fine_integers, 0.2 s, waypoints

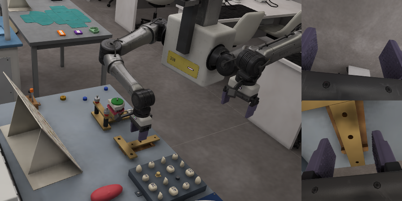R 473 142 70, 0 0 -100, -19 -98 0, 56. L 333 474 346, 0 0 -100, 0 -100 0, 94. Base. Camera 1303 960 948, -62 -58 -52, -73 67 13
47292,14230,7049,31260,-2945,-65,5605,33269,47425,34592,31411,20,-62,9400,0,0,0

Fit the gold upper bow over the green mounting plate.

48173,14419,5639,31306,-2829,36,5605,33272,47352,34561,31396,20,-54,9400,12,75,-2
